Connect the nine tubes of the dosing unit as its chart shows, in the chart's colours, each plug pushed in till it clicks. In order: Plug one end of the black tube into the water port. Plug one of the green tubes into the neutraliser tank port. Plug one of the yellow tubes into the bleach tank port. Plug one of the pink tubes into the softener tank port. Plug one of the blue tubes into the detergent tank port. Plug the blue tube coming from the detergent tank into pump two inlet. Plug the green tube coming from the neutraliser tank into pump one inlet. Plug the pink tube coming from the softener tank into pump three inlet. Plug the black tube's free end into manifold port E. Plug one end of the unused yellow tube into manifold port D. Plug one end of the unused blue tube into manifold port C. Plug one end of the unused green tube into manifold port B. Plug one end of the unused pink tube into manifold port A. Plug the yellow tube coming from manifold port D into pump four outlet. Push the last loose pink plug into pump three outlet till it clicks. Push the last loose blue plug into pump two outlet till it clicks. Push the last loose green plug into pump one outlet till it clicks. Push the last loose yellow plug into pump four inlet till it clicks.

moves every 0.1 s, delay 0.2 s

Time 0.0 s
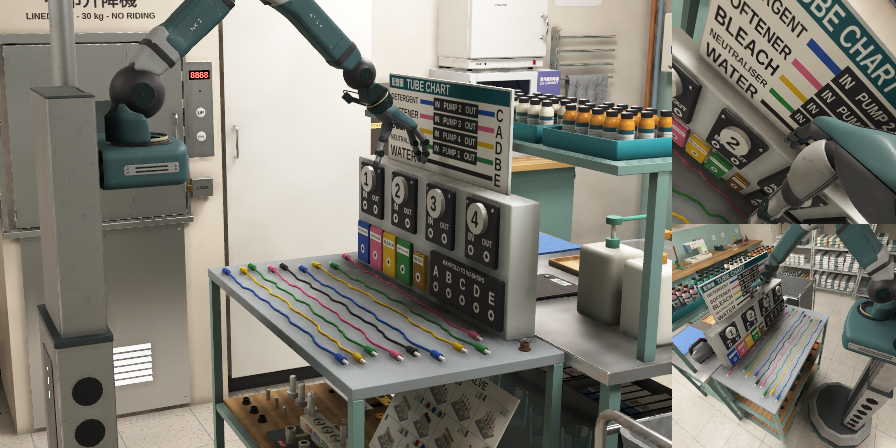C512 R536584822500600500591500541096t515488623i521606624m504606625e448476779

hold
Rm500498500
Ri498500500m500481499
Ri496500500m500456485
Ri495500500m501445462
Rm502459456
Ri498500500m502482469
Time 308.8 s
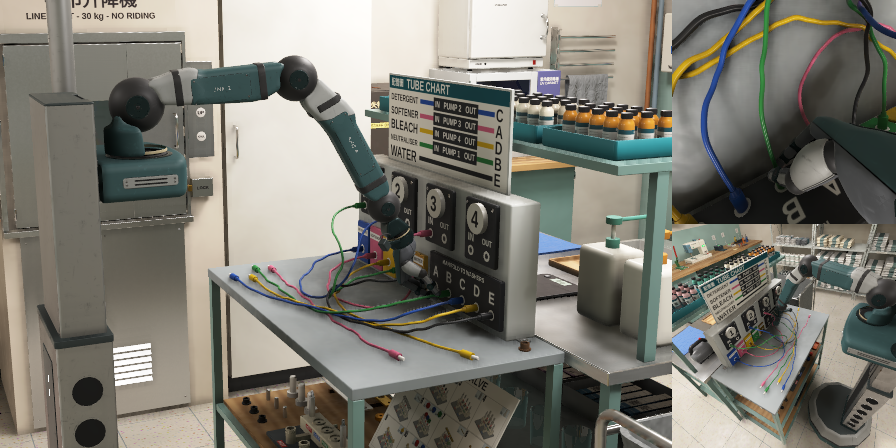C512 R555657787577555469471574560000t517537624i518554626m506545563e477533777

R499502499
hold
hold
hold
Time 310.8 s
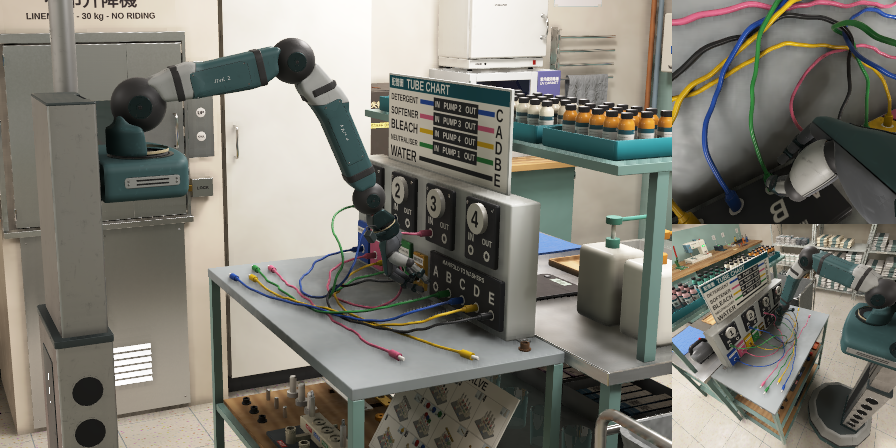C512 R543648785578554468475574563011t515528624i515565625m506544574e473517776

R488497461515530496500
R492500461517532495500
R493500461517531494500
R492499461518531494500
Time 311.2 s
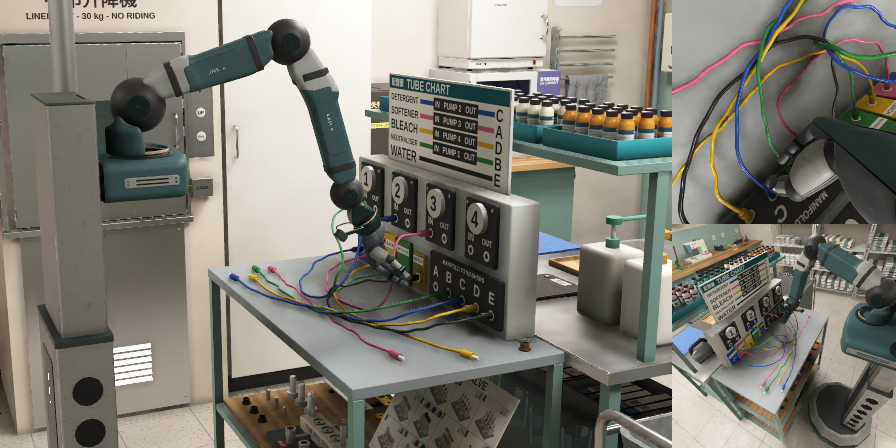C512 R536645770565558451508559580011t515528624i515565625m506544574e473512769

R492498460518531493500
R493499460518530492500
R492499460518529492500
R492500460519529492500
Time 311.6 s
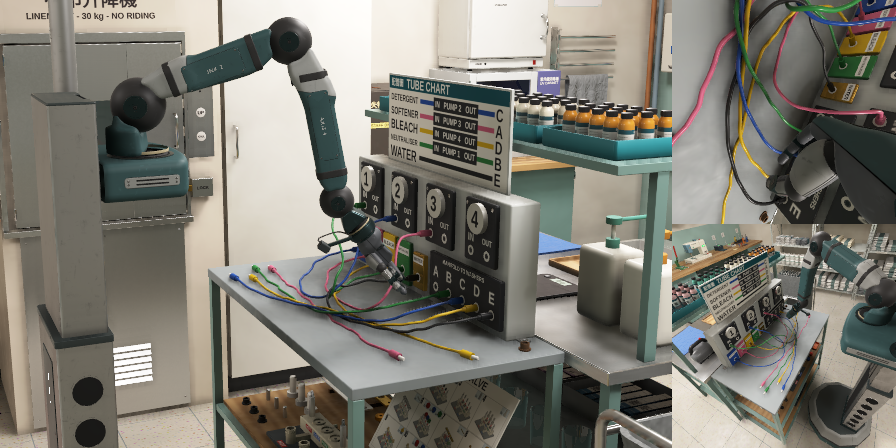C512 R532645753547567443549534580011t515528624i515565625m506544574e474512759

R492503459518528491500
R491510458516525492500
R491517461512521494500
R492523465508516495500
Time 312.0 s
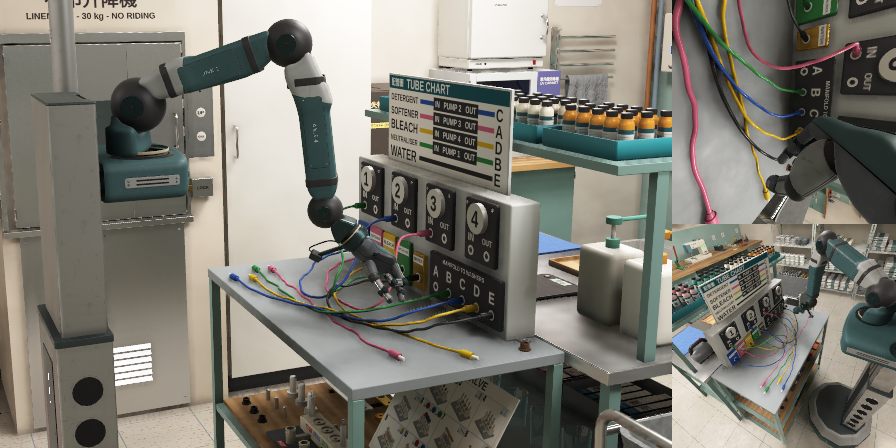C512 R529646739534576445577511563011t515528624i515565625m506544574e475515747

R493523472504510497500
R495519481501506499500
R497512489
R499506495500501500500
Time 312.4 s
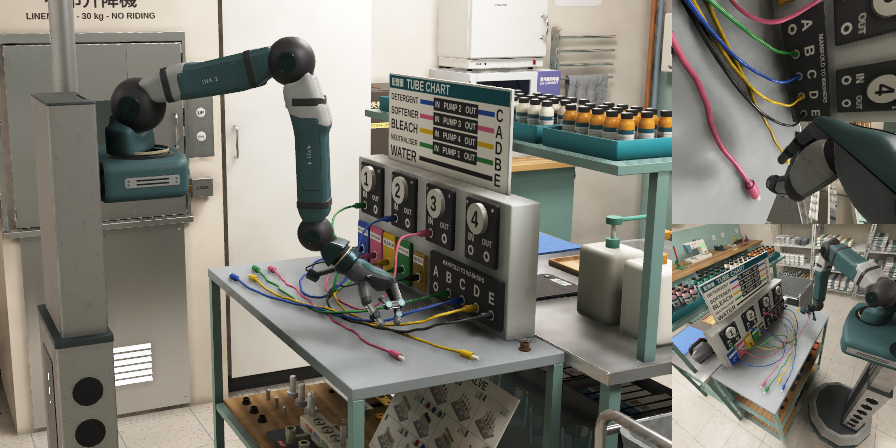C512 R526655726527580447589500546011t515528624i515565625m506544574e476524739

hold
hold
R501506496500501500500
R503513492
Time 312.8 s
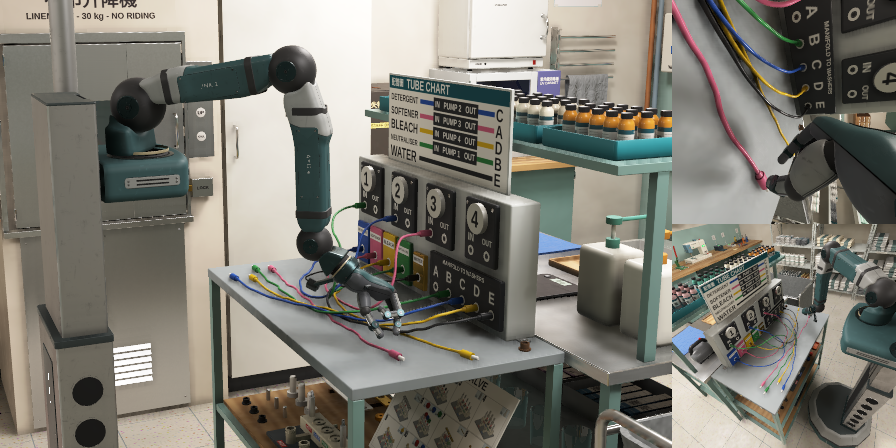C512 R525658724527580447590500545011t515528624i515565625m506544574e477525739

R505517489500502500500
R505517489500502500500
R504513491500502500500
R503509494
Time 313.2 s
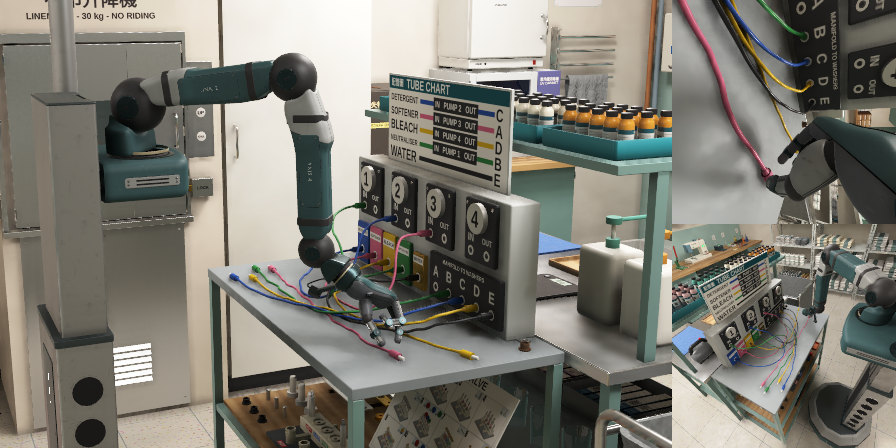C512 R527663721525580446590500543011t515528624i515565625m506544574e477532736

R502506496500501500500
R501506497
R501504498
hold
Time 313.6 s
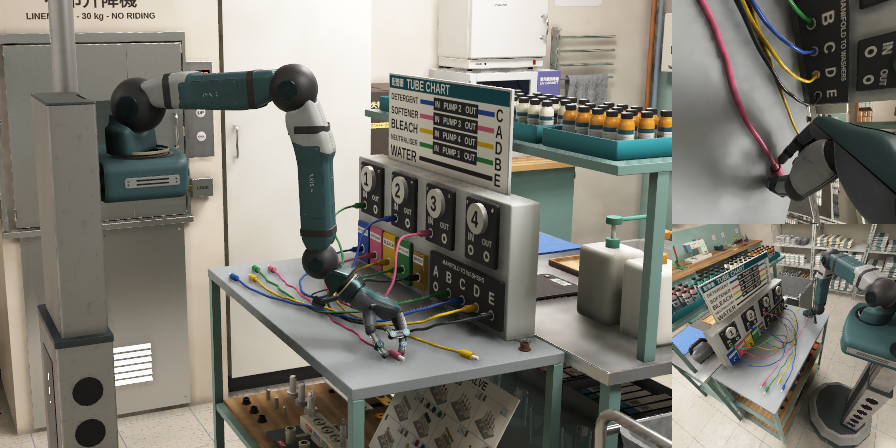C512 R528667718524580446591500541011t514528624i515565625m506544574e477535735

hold
Rt501505500i500496500
hold
Rt501505500
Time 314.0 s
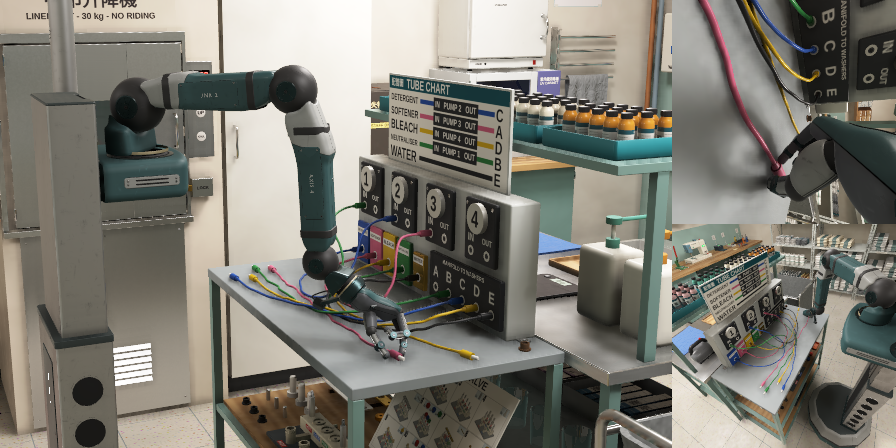C512 R528667718525580446591500541010t514529624i515564625m506544574e477535735

Rt501505500i501495500
Rt501505500i501495500
Rt501500500i501494500
Rt502510497i502489497m500500499
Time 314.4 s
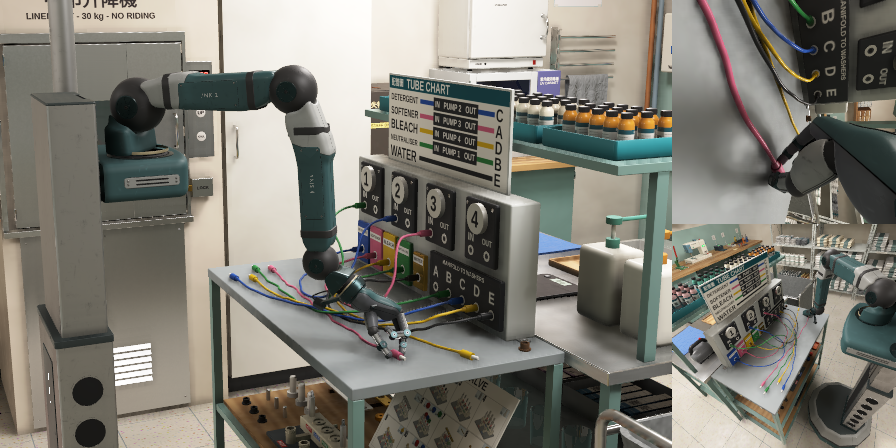C512 R528666718525580446591499541004t514534625i515562626m506544574e477535735

Rt503520492i504479491m500500497
Rt504529487i506472486
Rt503526488m500500497
Rt503526489i506471487m500500497
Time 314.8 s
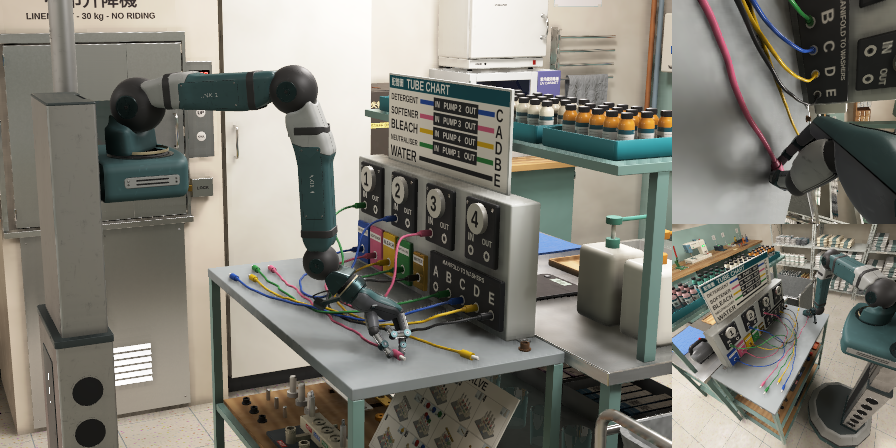C512 R529666718525580446591499541001t515536624i515561626m507544572e477535735

R498503498m500500497
R498502498m500500497
R498501498
R498500499m500500497
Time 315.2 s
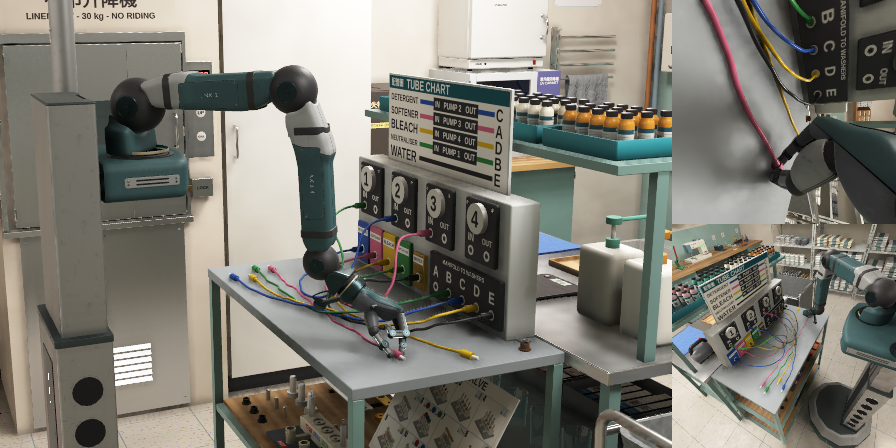C512 R528666718525580446591499541001t515537624i515561626m507544568e477535735

R499498499
R500497499m500500497
R500495499t502519493i504477491m500500497
R500496500t501511497i503485495
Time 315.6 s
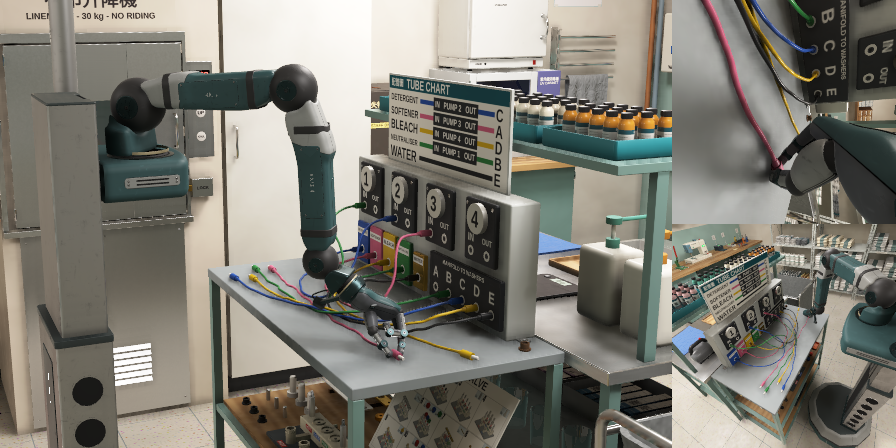C512 R528666718524580446591500541001t515537624i515561626m507544565e477534735

R500498500m500501498
Rt501512496
Ri502487495
hold
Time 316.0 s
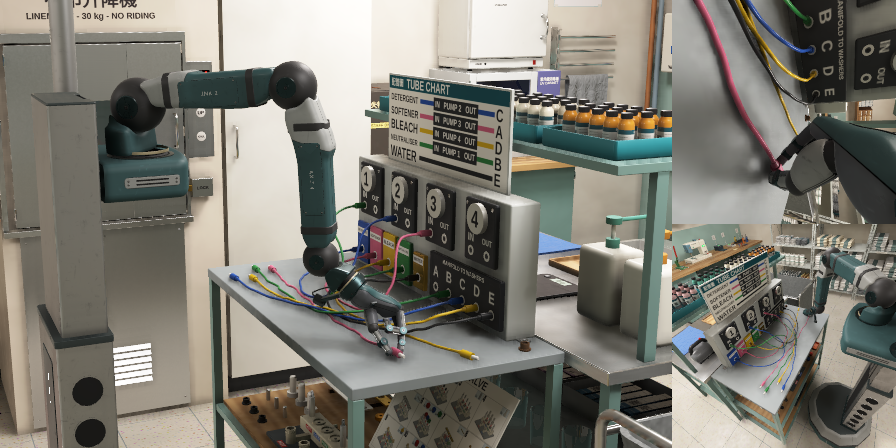C512 R528665718524580446591500541003t515535625i516560626m507545562e477533735

R500494500
R500484499
R501472502498498501500
R502462507495493503500
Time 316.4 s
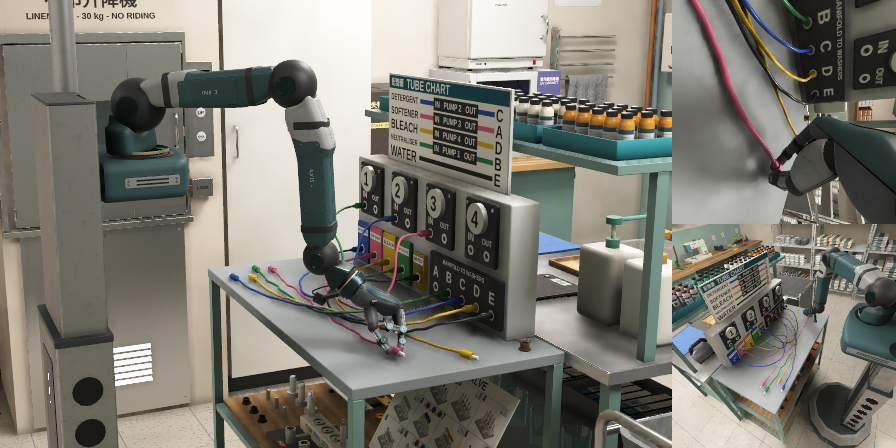C512 R528662718524580446591500541003t515535624i516560625m507545562e477530735

R502463519490485506500
R501474532484477509500t502515495i502485495
R499487540481471511500t502513496i502487496
R499493543480469511500
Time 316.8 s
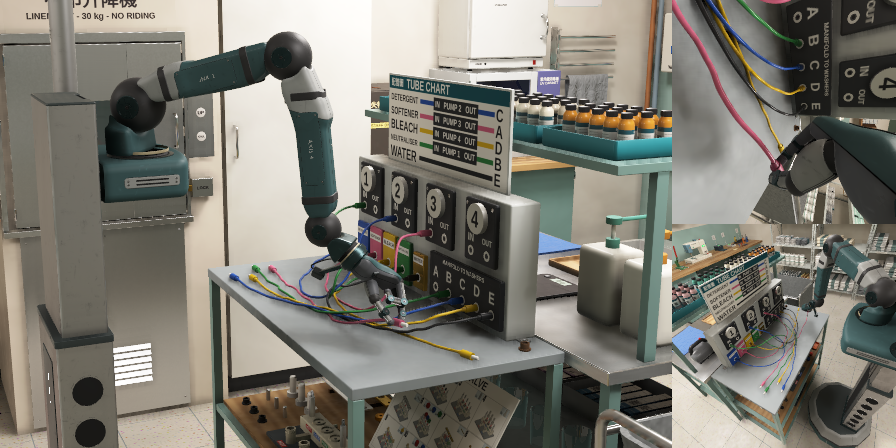C512 R529647727532573439577517561003t515535624i516560625m507545562e474516741

R498496544481468510500t502516494i502484494
R498497545481468509500t502519493i502481493
R498497545481467508500t502522492i503478491
R499497544481467508500t503524491i505476490
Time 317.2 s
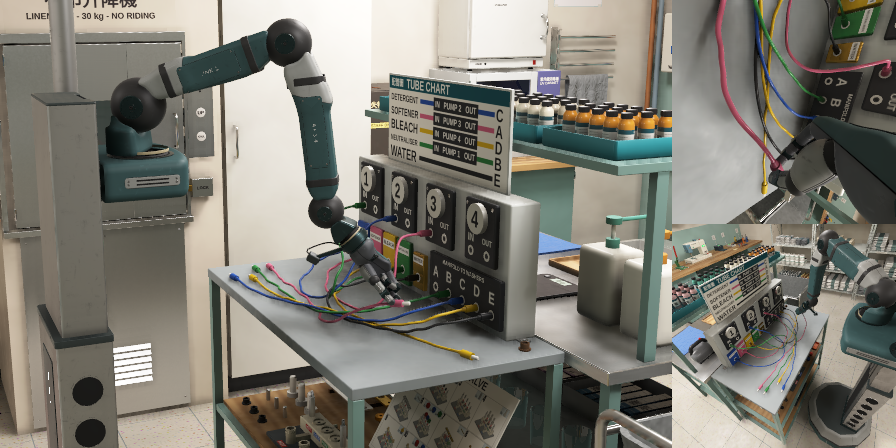C512 R528645743549562438545543578002t515535624i516560625m507545562e474512753

R499497544482466507500t503526489i505474488
R500497545482466506500t504527488i506472487
R505500545485469505500
R513504546489475504500
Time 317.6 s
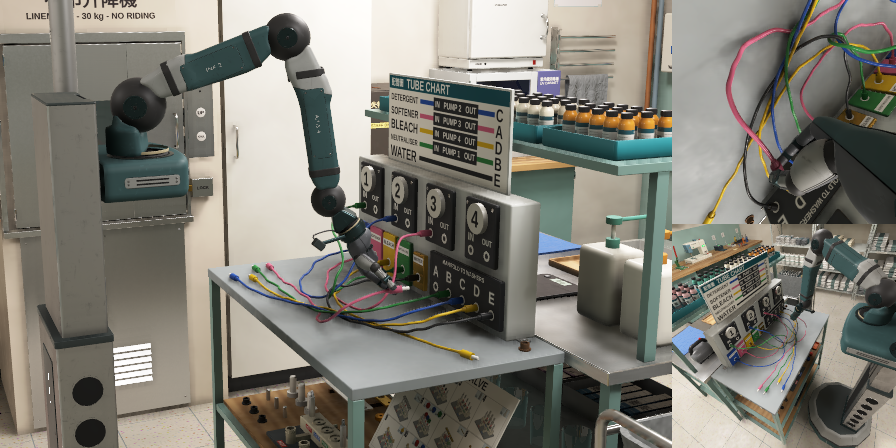C512 R529644764573551455496569572002t515536624i516560625m507545562e472509764

R521509545494483504500
R528514542499491503500
R529515538502497502500
R525515535503500501500t504528488
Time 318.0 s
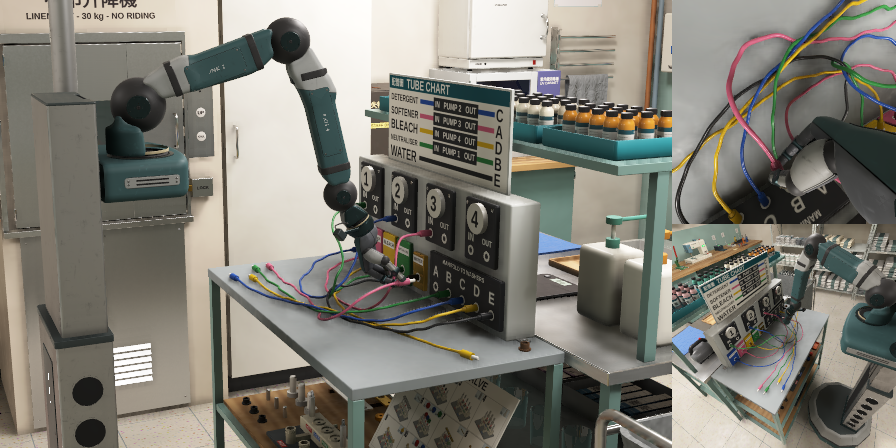C512 R537647780579551467479574564002t515536624i516560625m507545562e473515774

R518513531503500501500
R511513529503500501500
R505511525
R502510522502500501500t503522491i504478491
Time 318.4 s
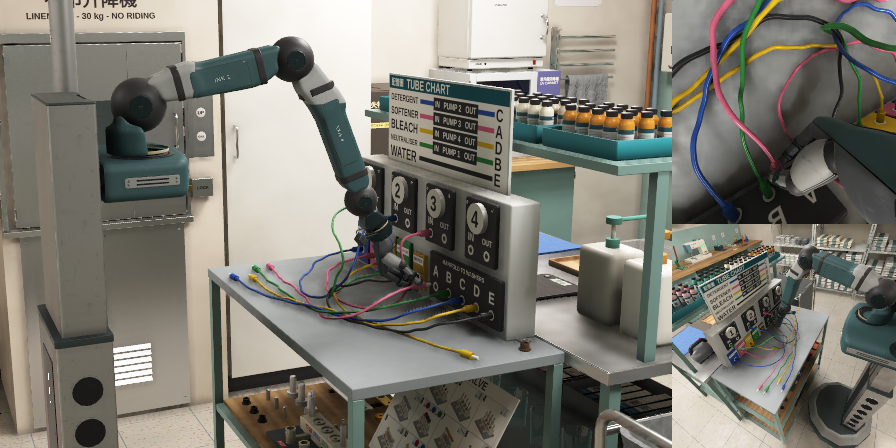C512 R545654794578554469477571567002t515536624i516560625m507545562e474524780

R501507516502500500500t502514495i503485495
Rt502513496i503486496
R499501502
hold
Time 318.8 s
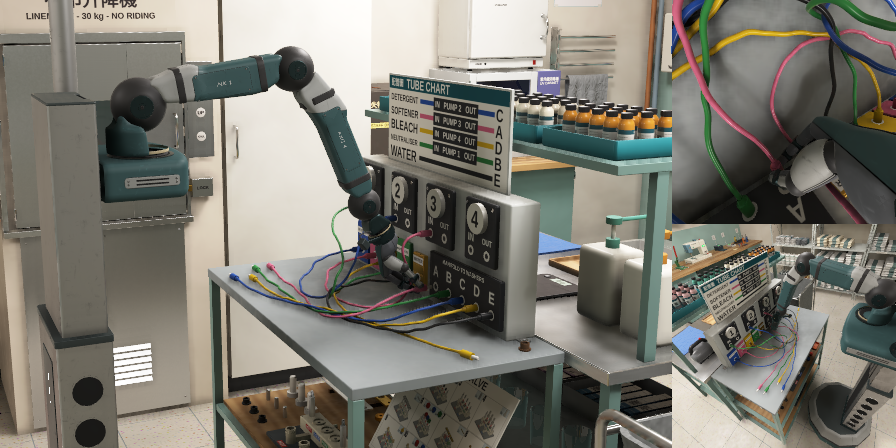C512 R546656800578555470477569568002t515535624i516561626m507545562e474528784

hold
R503500500501502500500
R506499501502504501500
R506499501502504501500
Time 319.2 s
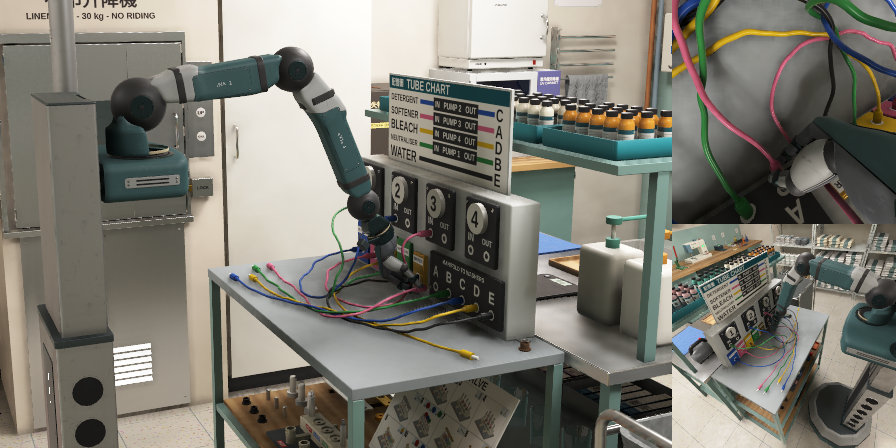C512 R546656800578555470477569569003t515535624i517560626m507545562e474528784

R505500501502503500500
R504500501
R504500501
R505500501
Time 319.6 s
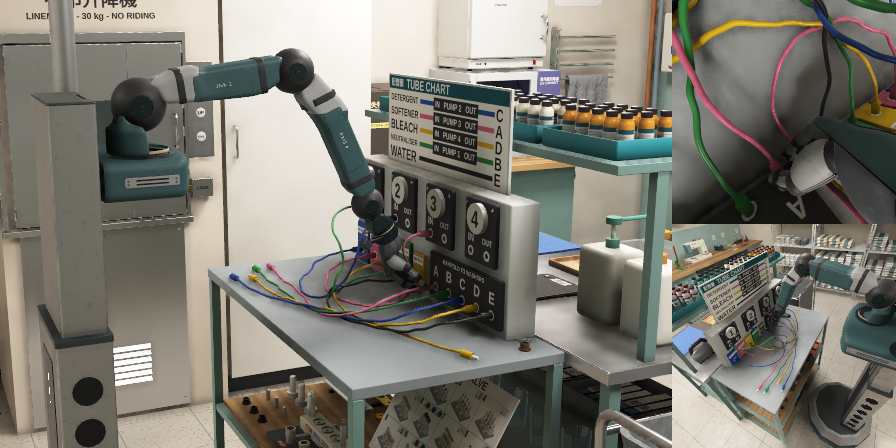C512 R548656800576557468480567571003t515535624i517560626m507545562e474529784

R504500501
hold
hold
R503500500t502521493i502480492m500500501
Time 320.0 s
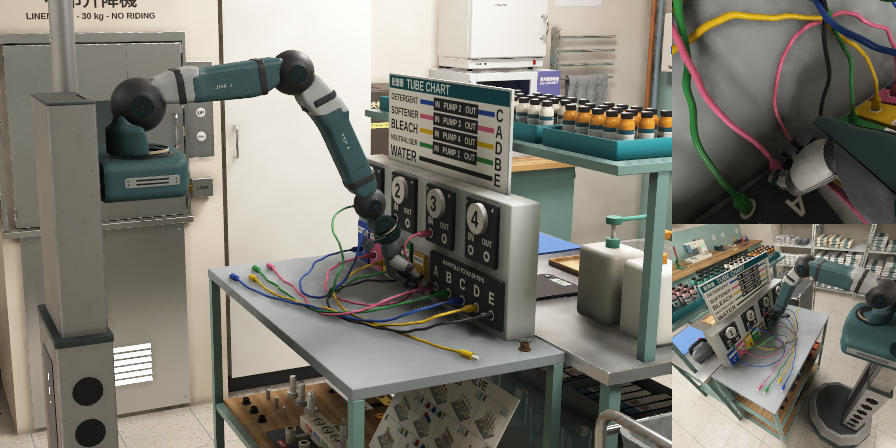C512 R549656801576557468480567571003t515535625i517560626m507545562e474530784

R503500501t501516495i501484494
R503499501t502520493i502481492
Rt502523491i503478491
Rt503526489i504475489
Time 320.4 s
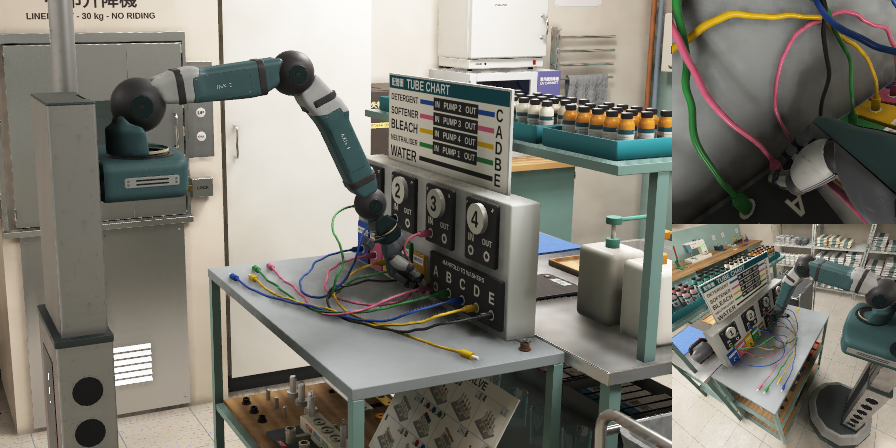C512 R549656801576557468480567571002t515535625i516560626m507545563e474530784

R504500500t503529487i505472487
R505499501t504532485i506470485
R506499501t504533485i505468484
R507499502
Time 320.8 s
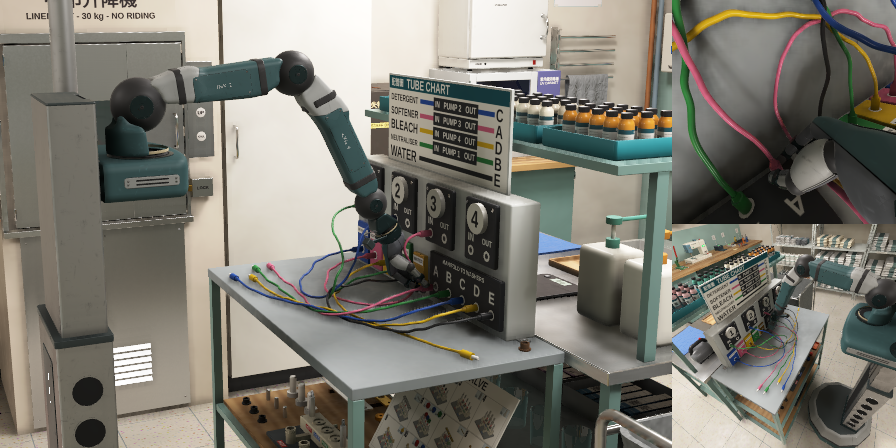C512 R550656801576557468480567571001t515536624i517560626m507545563e474530784

R508500502
R506500501
hold
hold
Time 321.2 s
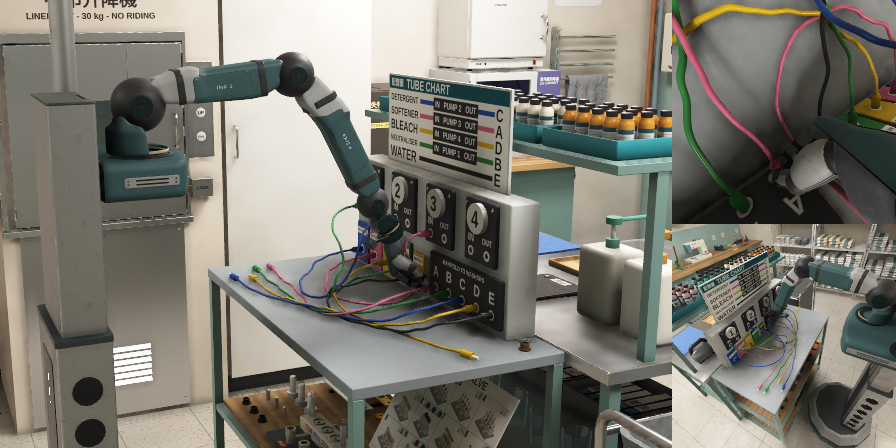C512 R551656802576557468480567571001t516536625i516560626m507545563e474531784

hold
R502500500t503529486i506471486
R500500499500500500500t501516494i503484494m499501503
R499500499499500501500t500499499i500499499m499499508
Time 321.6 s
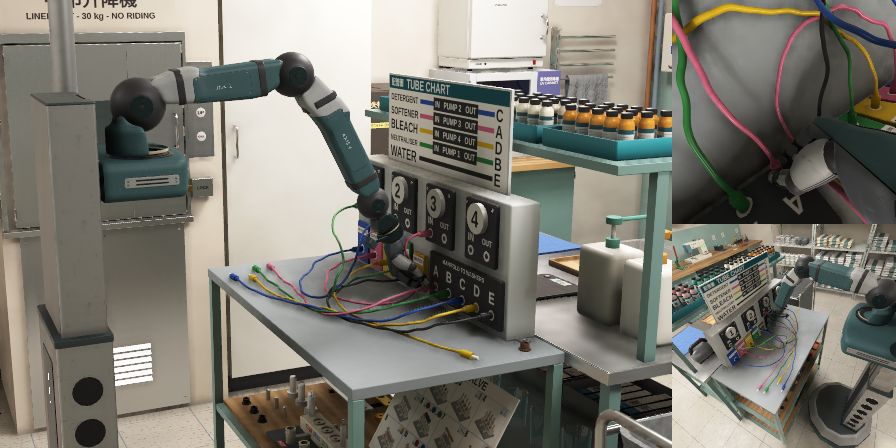C512 R550656802576557468480567571001t515536625i516560626m507545563e474531784

R498500498499499501500t500493500i500505500
R495501496497497502500t500493500i499505500m500499506
R492501495496495504500t500494500i499505500m500500504
R493500495496495504500t500498500i499502500m500500505
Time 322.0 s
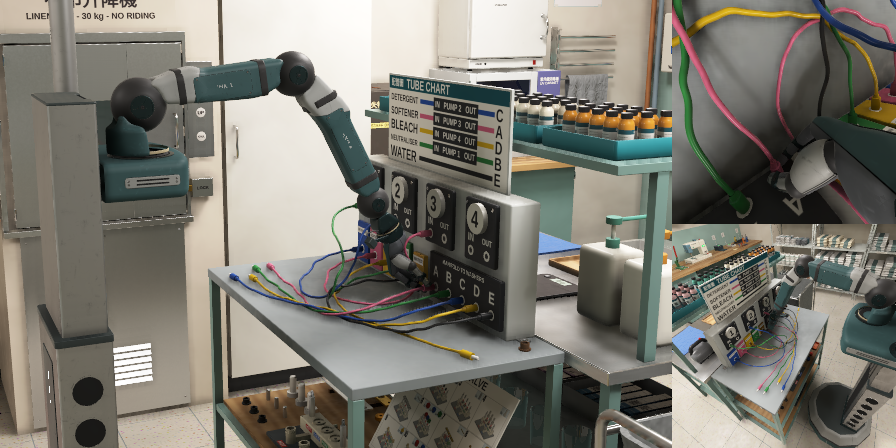C512 R549656801575558468477568570008t515530624i516563625m506544570e474530784

R495500496497496503500
Rt500501500i500499500m500500502
hold
R500500500
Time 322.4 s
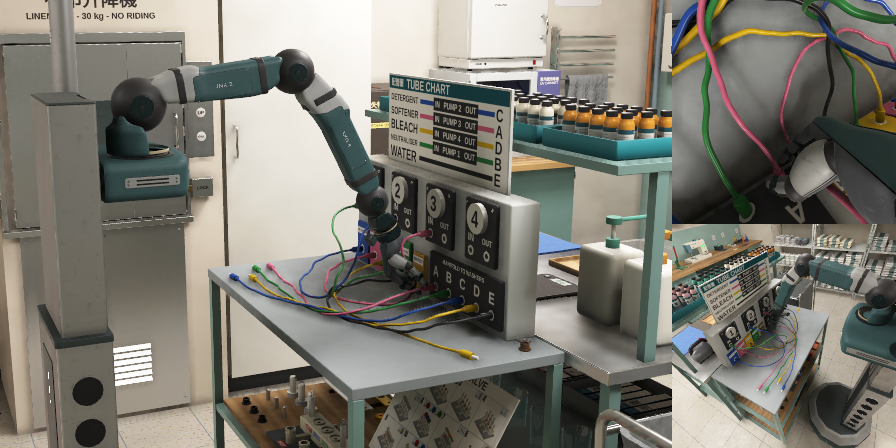C512 R547656800575559470471570565011t515528624i515565626m506543575e474529784

hold
Rt500505500i500495500
R499501500
Rt500505500i501494500
Rt500504500i501494500m500500499
Rt500504500i501494500
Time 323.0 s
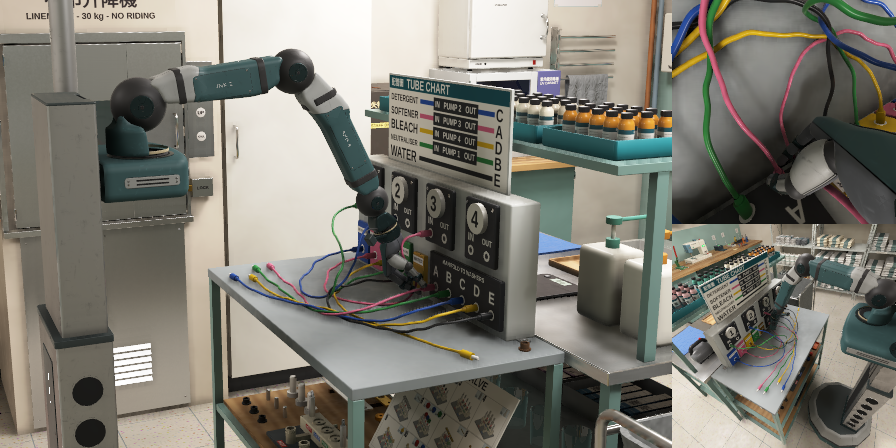C512 R547657800575559470471570565004t515533624i516560626m506543575e474529784

Rt500504500i501494500
Rt500501500
Rt501514495i502485494m500500499
Rt503528488i505472486m500500497
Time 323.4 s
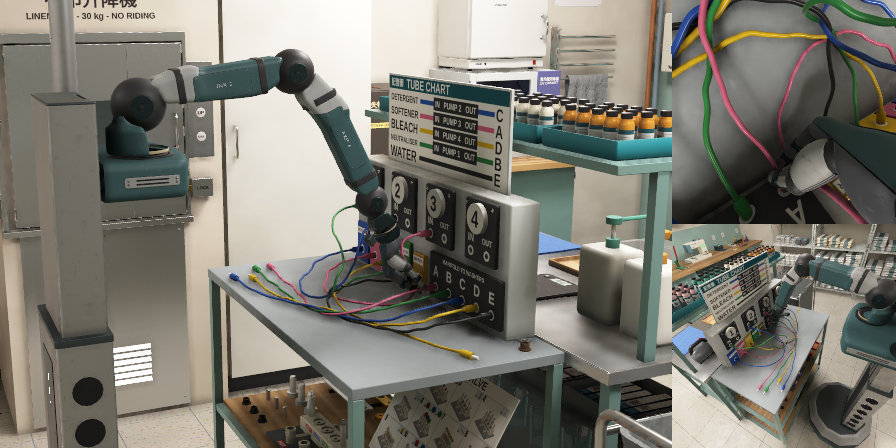C512 R547657800575559470471570565000t515535625i516556626m506543574e474529784

Rt505537481i508464478
Rt504536482i507465479m500500497
Rm500500497
Rm500500497
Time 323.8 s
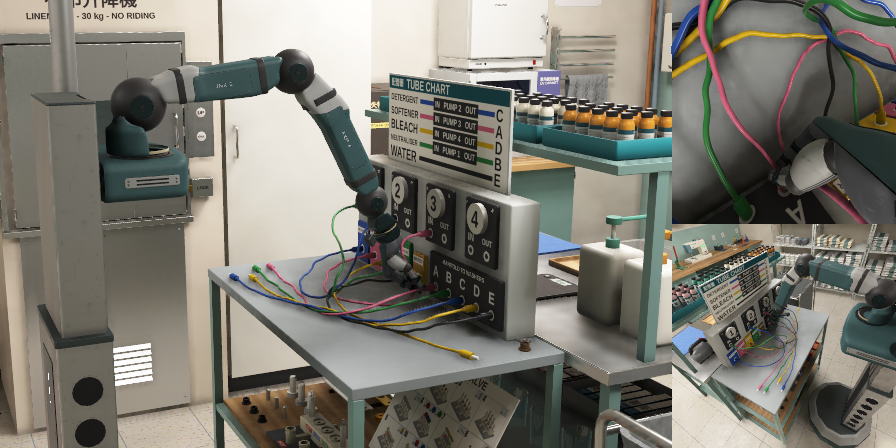C512 R547657800575559470471570565000t516537624i516554626m506543571e474529784

Ri507465479m500500497
R501501500m500500497
R503501501
R505500503m500500497
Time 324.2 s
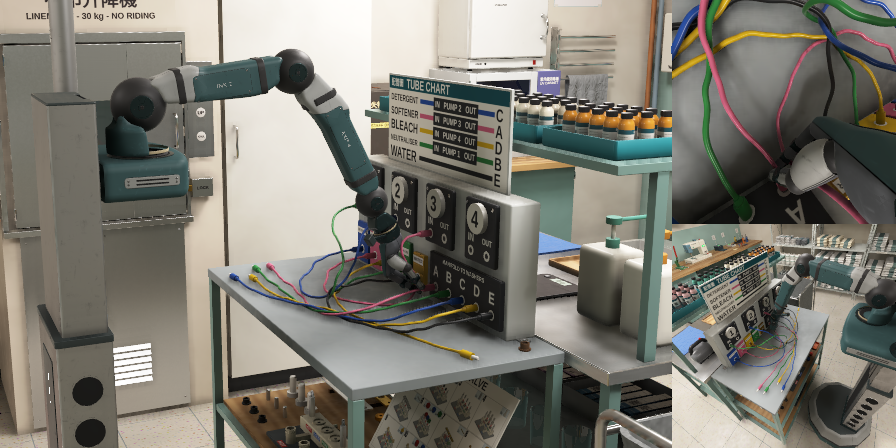C512 R547657800575559470471570565000t516537624i517554626m506544567e474529784

R508499504
R511498505
R513497505500499499500m500501498
R516497506
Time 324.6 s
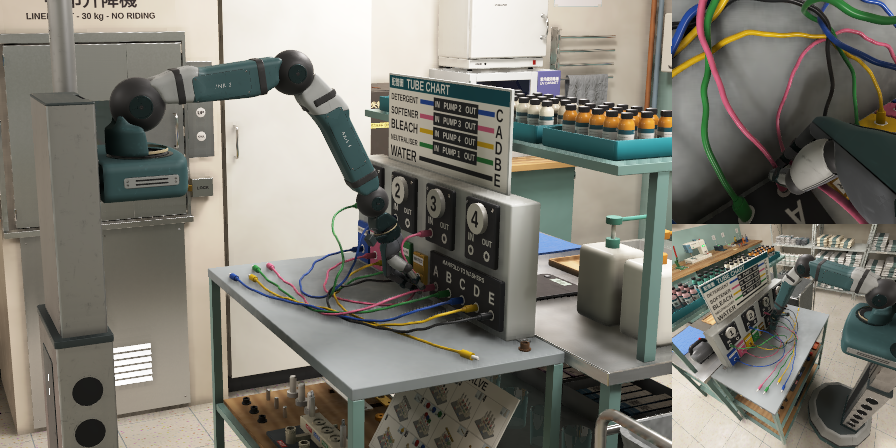C512 R547657800574560470470570565000t516537624i517554626m506544564e474530784

R517497507
R517497507
R515498505
R516497505
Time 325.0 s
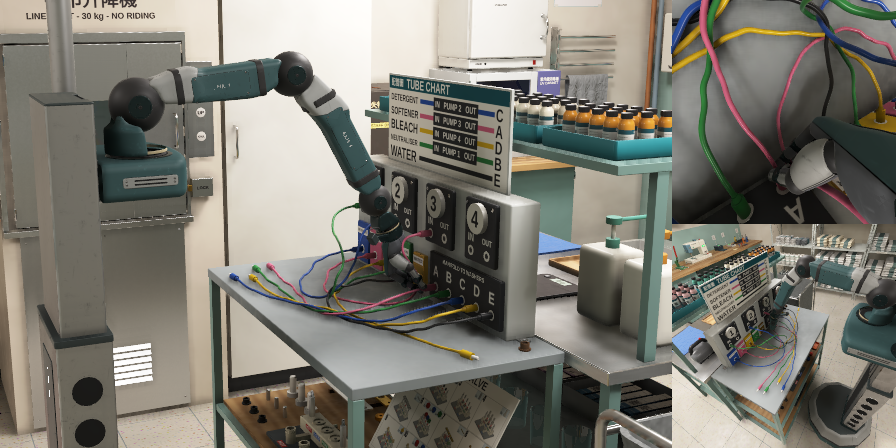C512 R549656801574560470470570565000t517537624i517554626m506545563e474531784

hold
hold
R507500502
R499502499
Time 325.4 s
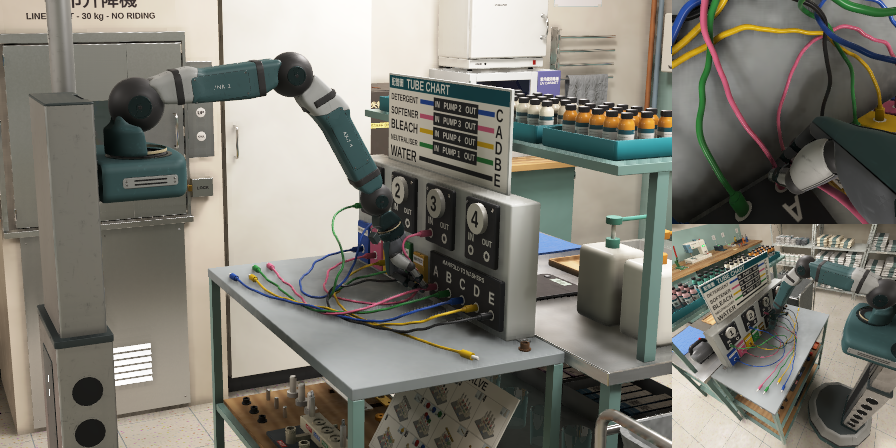C512 R549656801574560470469570565000t517537624i517554626m506545563e474531784

R499503499
R500502499500500500500
hold
hold
